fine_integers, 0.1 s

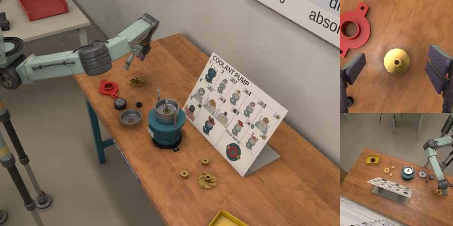R 723 111 869, -23 32 -92, 82 57 0, 92. Base. Camera 361 -1213 1809, 28 68 -68, 92 -38 0
72279,11127,86886,-12901,-24507,-2621,9199,0,0,0

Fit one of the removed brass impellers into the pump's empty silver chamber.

72334,10996,85786,-13857,-26302,-1229,9202,3,-1,0
